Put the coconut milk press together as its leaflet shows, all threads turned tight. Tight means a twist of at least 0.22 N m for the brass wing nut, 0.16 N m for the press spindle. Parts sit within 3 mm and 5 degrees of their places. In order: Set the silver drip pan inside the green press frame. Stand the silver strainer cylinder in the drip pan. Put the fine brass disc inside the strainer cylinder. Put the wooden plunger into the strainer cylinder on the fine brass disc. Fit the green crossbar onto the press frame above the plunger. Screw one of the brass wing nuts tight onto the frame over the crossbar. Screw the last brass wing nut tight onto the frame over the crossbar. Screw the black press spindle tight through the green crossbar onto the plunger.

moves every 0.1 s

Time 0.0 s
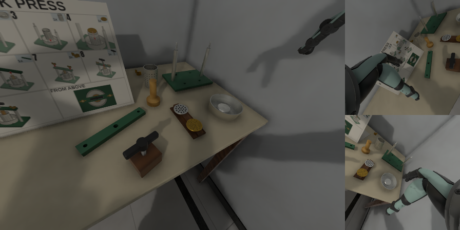C545 R562510295500600500481500598081t513490603i518589604m503590605e621512251 L454500266500600500519500402081t513510603i518411604m503410605e395490221

R500498499 L500499499
R500494497 L500495497
R500487495501500500500e500490498 L500487495501500500500e501488492
R500478495e501480495 L500478494e501476485
R500471494501500500500e500473494 L501472493e502469484
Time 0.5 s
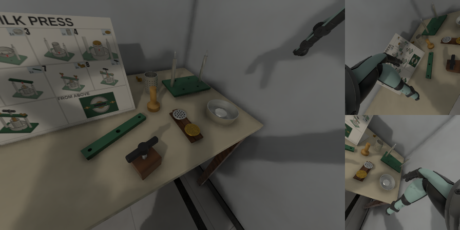C543 R561510298500600501480499598081t513490603i518589604m503590605e620515254 L453501268500600501519501402081t513510603i518411604m503410605e395491221

R500471495e499472495 L500472496501500500500e503471487
R499477499e500475495 L499477500e502474491
R499480502e501476494 L499480502e501476493
R499479501e501475493 L499480501e501475493
R500479499e501475494 L499480500e501475493
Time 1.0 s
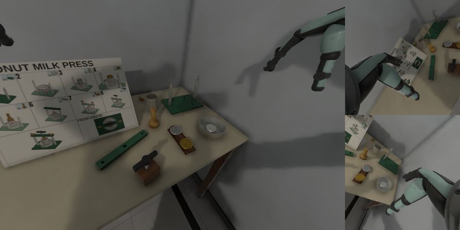C538 R559517309500600501480499598081t513490603i518589604m503590605e618519262 L451508279500600501520501402081t513510603i518411604m503410605e394495224

R499479500e500475495 L499479500500500500500e502475493
R499483501500500500500e500477496 L499483501e502477495
R499490502e502481495 L499490503499500500500e499481497
R499497503499500500500 L499497503
hold
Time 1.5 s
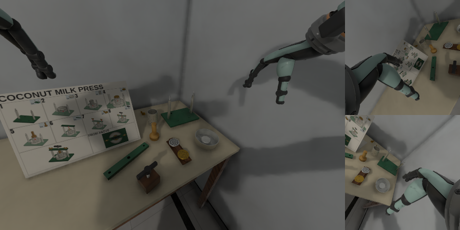C535 R556526319500600499479501598081t513490603i518589604m503590605e617521268 L449516288499600500520500402081t513510603i518411604m503410605e393497229

R499500500 L499500500
R499497499
hold
B501501502
B510504512
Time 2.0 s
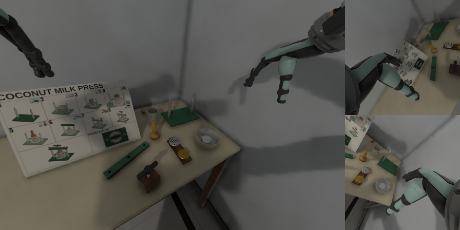C535 R556525318500600500479500598081t513490603i518589604m503590605e617521267 L449515288499600500520500402081t513510603i518411604m503410605e393497229

B524510528
B537516543
B544519552
B544519553
B538517545
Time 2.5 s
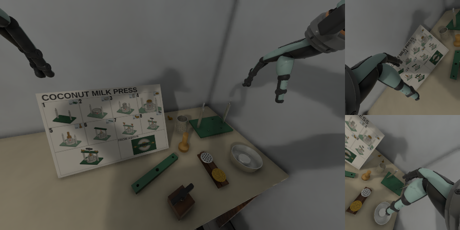C535 R556525318501600499479501598081t513490603i518589604m503590605e620521262 L449516288500600499520499402081t513510603i518411604m503410605e396497227

L504494490501500500500 B526511530
B511505513
hold
hold
hold
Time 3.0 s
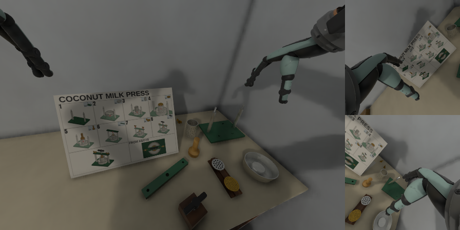C535 R557524318500600500479500598081t513490603i518589604m503590605e617521268 L449515287500600501520501402081t513510603i518411604m503410605e393497229

hold
hold
hold
hold
hold
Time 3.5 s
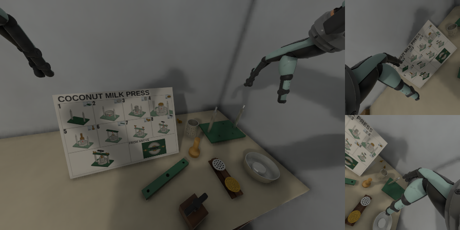C535 R556525318500600500479500598081t513490603i518589604m503590605e617521268 L449515288500600500521500402081t513510603i518411604m503410605e393497229

hold
R507510500500501500500t500503501i500497501m500497500
R515522500500502500500t500505501i500495501m500495500
R522531499500502500500m500495500
R527538499500503500500t500505500i500495500m500495500
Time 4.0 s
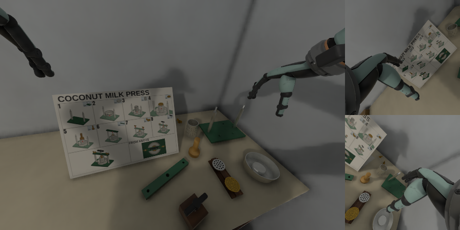C535 R564536318500600500482500598077t513494604i518584605m503585605e623524260 L449515288500600500521500402081t513510603i518411604m503410605e393497228

R529541499500503500500t500504500i500496500m500495500
R528541500500503500500t500510501i500494501m500497500
R527542500500503500500t500502500i500499500m500498500
R527542500500503500500
R527542500501504500500e503503476
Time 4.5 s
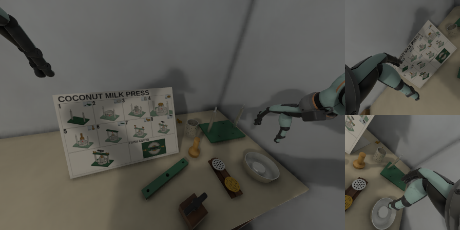C535 R579560319500600499488501599068t513500605i518580606m503581605e628526240 L449515288500600500521500402081t513510603i518411604m503410605e393497229

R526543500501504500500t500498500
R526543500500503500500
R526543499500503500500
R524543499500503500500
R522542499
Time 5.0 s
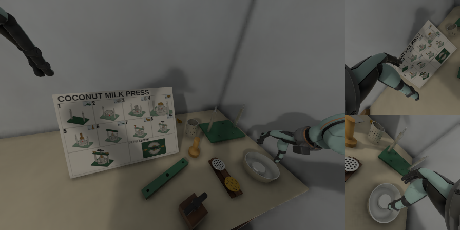C535 R593585320500600499493501600070t513498605i518580605m503581605e629526232 L449515288500600500521500402081t513510603i518411604m503410605e393497229

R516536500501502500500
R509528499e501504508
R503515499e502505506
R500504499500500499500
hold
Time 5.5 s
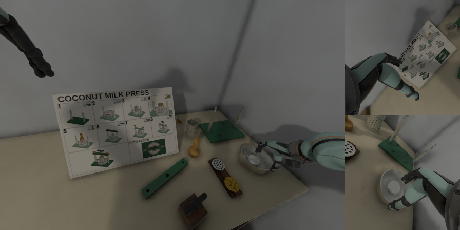C535 R597596320500600500495500600070t513498605i518580605m503581605e629527233 L449515288500600500521500402081t513510603i518411604m503410605e393497229

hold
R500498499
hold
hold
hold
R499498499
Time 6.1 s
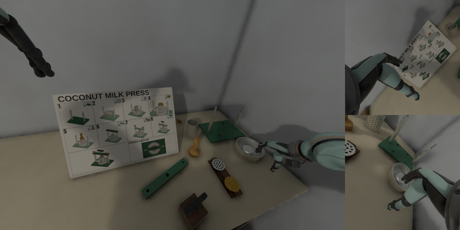C535 R597596320500600500495500600070t513498605i518580605m503581605e629527233 L449515288500600500521500402081t513510603i518411604m503410605e393497229

R499498501
R500496511
R500494523
R501495535
R501497542
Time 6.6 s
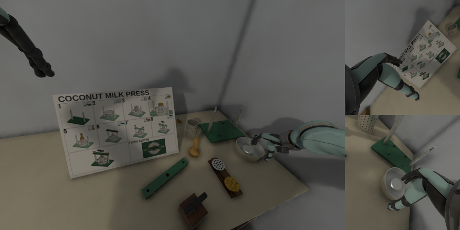C535 R597595332500600499495501600070t513498605i518580605m503581605e629529242 L449515288500600500521500402081t513510603i518411604m503410605e393497229

R501499538
R501500528501501500500
R500499515
R500498504
hold
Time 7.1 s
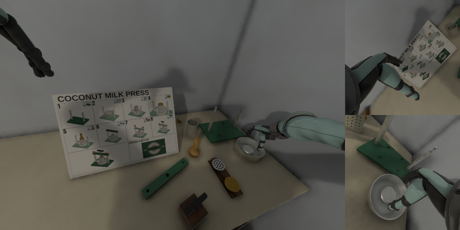C535 R598596343500600499495501600070t513498605i518580605m503581605e627531253 L449515288500600500521500402081t513510603i518411604m503410605e393497228

R500498499
hold
hold
hold
hold
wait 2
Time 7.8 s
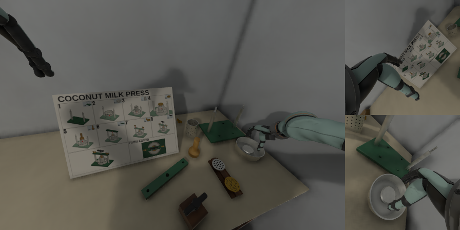C535 R598596343500600500495500600070t513498605i518580605m503581605e627531253 L449515288500600500521500402081t513510603i518411604m503410605e393497229

R499497499
R499496499
hold
R499498498
hold
hold
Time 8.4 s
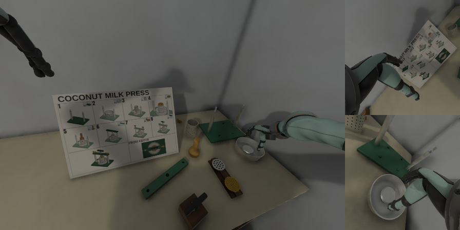C535 R598595343500600500495500600070t513498605i518580605m503581605e627531253 L449515288500600500521500402081t513510603i518411604m503410605e393497229

R499513499
R499528499500499500500t500508501i500495501m500497500
R500529499t500502500i500498500m500498500
R500522499t500507500i500495500m500497500
R499514498t500516500i500490500m500494500
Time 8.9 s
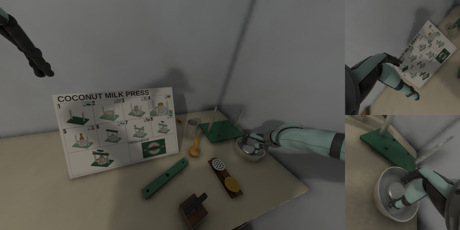C535 R598608342500600500495500600060t513504605i518576606m504578605e626533257 L449515288500600500521500402081t513510603i518411604m503410605e393497228

R499507498t500498500i500501500m500499500
Rt500494499m500501500
Rt500490499i500507499m500503500
Rt500492499i500503499
Rt500498500
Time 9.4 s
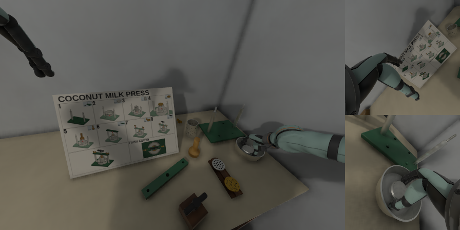C535 R598609343500600500495500600066t513499604i518578605m504576605e626534258 L449515288500600500521500402081t513510603i518411604m503410605e393497229

Rt500503500i500497500m500497500
Rt500510500i500491500m500491500
Rt500512500i500487500m500488500
Rt500512500i500487500m500488500
Rt500511500i500498500m500499500
Rt500504500i500498500m500499500
Rt501511499i500494499m500498499
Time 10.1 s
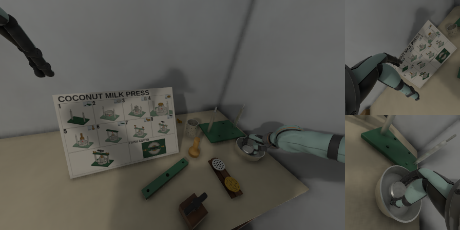C535 R598609343500600500495500600048t513508605i518569605m503569605e626534258 L449515288500600500521500402081t513510603i518411604m503410605e393497229

Rt501517498i499488499m500494499
Rt501518498i499487499m500493499
Rt501520497i499486498m500492499
Ri500486498m500492499
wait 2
R499487500
R497473502
R493461509
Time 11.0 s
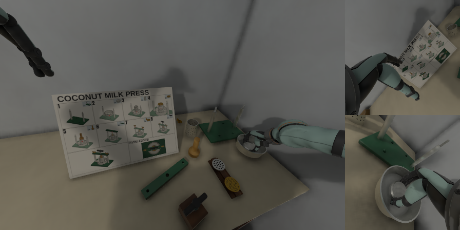C535 R597602344500600500495500600046t513509605i518567605m503567605e626533256 L449515288500600500521500402081t513510603i518411604m503410605e393497228

R488454516
R485453520
R485454522
R484456522
R484456522e487495523
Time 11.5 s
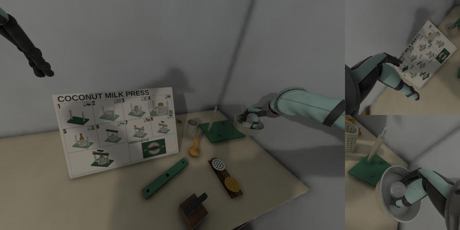C535 R589579355499600499495501600046t513509605i518567605m503567605e623532263 L449515288500600500521500402081t513510603i518411604m503410605e393497228

R484455523
R483457524
R480467529
R477480534
R479503531
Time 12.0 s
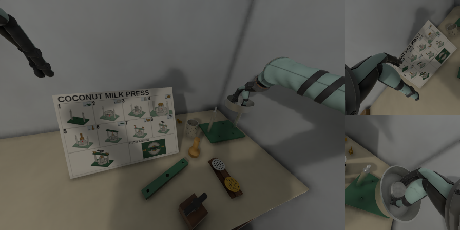C535 R579563372499600499494501600046t513509605i518567605m503567605e612529280 L449515288500600500521500402081t513510603i518411604m503410605e393497228

R484525523
R492540511
R498547502
R501549498e502513502
R501548498
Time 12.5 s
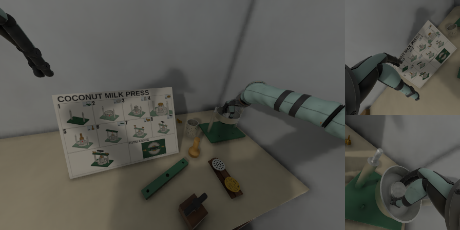C535 R576587377500600500495500600046t513509605i518567605m503567605e608536285 L449515287500600500521500402081t513510603i518411604m503410605e393497228

R500540498
R499529498
R499515498
R499504498
hold
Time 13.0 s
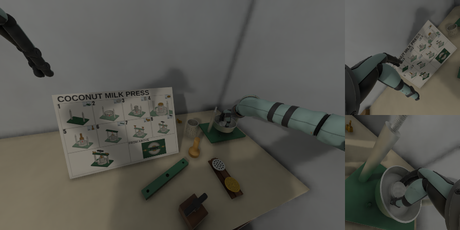C535 R576599377500600500495500600046t513509605i518567605m503567605e609541286 L449515288500600500521500402081t513510603i518411604m503410605e393497228

hold
R500498499
hold
hold
hold
R499503498
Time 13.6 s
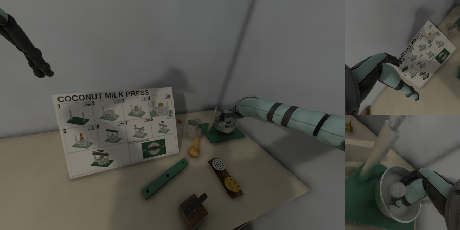C535 R576599377500600500495500600046t513509605i518567605m503567605e609541286 L449515288500600500521500402081t513510603i518411604m503410605e393497228

R499509498
R499509499
R500506499
R500504499
R499503499
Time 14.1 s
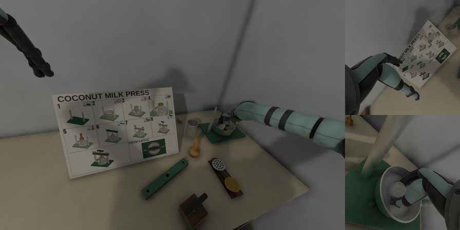C535 R576604377500600500495500600046t513509605i518567605m503567605e608543287 L449515288500600500521500402081t513510603i518411604m503410605e393497228

R499501498
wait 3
Rt500510499i499493499m501496499
R499497499t499500500i500499500m500499500
Rt500499500i500501500m500501500
Rt500499500i500502500m500502500
Rt500499500i500503500m500503500
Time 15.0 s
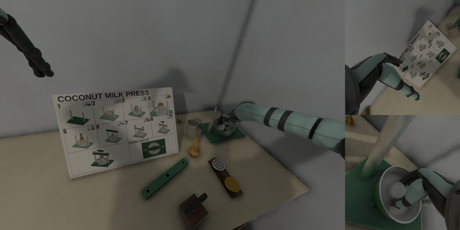C535 R576605377500600500495500600050t513506605i518569605m503569605e608543287 L449515288500600500521500402081t513510603i518411604m503410605e393497228

R500495499t500498500i500503500m500503500
R500485499t500492500i500509500m500509500
R498473498t500488500i500513500m500513500
R494462497t500487499i500513500m500515500
R489455496500498499500
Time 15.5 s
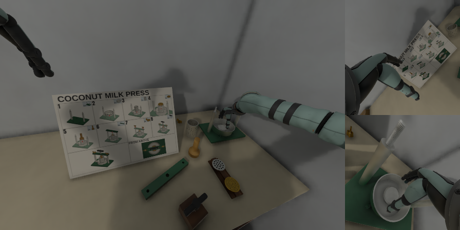C535 R575592376500600500494500600079t512493604i518585606m503584606e609540286 L449515288500600500521500402081t513510603i518411604m503410605e393497228

R481454495500497499500i500505499
R474457494500496500500
R471459493500495500500e490485506
R469461493500495500500e487486505
R464471492500495500500e485490509
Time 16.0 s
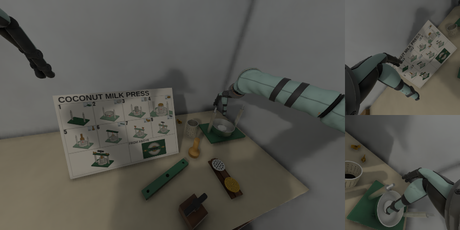C535 R562572374500600500487500599081t512491604i518587605m503587605e605532287 L449516288500600500521500402081t513510603i518411604m503410605e393497228

R459485491500494500500e484495511
R457500491500493500500e484498512
R457514491500493500500
R457521491500493500500
R460523491500493500500
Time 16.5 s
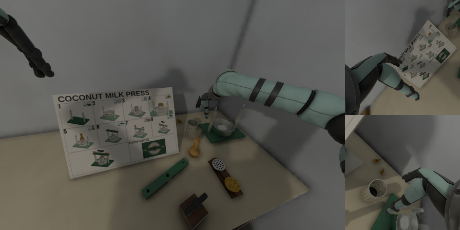C535 R537576369501600500473500596081t512491604i518587605m503587605e597531293 L449515288500600500521500402081t513510603i518411604m503410605e393497228

R471523493500495501500
R484521496500497501500
R493513498
hold
R500499498
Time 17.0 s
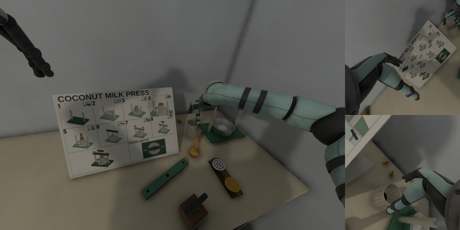C535 R530584368500600500469500595081t512491604i518587605m503587605e594535296 L449515288500600500521500402081t513510603i518411604m503410605e393497228

R500499498
hold
hold
hold
R500512499t500508501i499495500m500495500
R500524498t500514501i499490500m500489500
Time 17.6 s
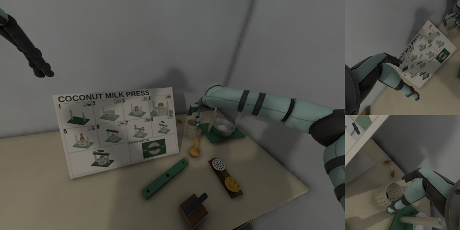C535 R530586368500600500469500595081t513492604i518585606m503586605e594536296 L449515288500600500521500402081t513510603i518411604m503410605e393497228

R500525498t500514501i500490500m500488500
R500519499t500510500m500488500
R500511499t500509500i500493499m500488500
R500504498t500496500i500490500m500490500
R500501498t500504500i500499500m500499500
